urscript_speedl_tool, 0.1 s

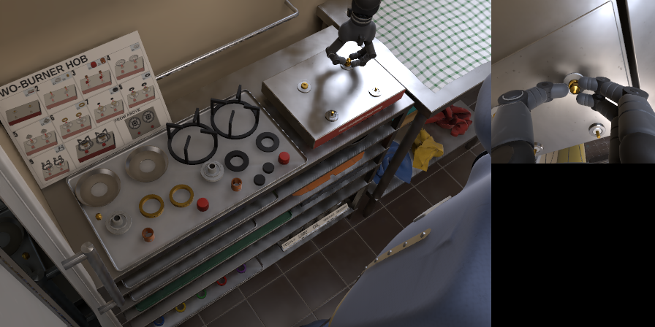R 375 1151 1105, 0 100 0, 99 0 11, 13, tips 0 -19 159, 15 17 160, -15 16 160. Base. Camera 1229, 4 85 53, 100 -4 0

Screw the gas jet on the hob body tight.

speedl(in_tool([-0.005, 0.004, 0.000, 0.00, -0.01, -1.04]), a=5)
rq_move(238)
set_thumb([0.000, 0.029, 0.000])
set_index([0.000, -0.027, 0.011])
set_middle([0.000, -0.023, 0.008])
set_base([0.000, 0.000, 0.00])
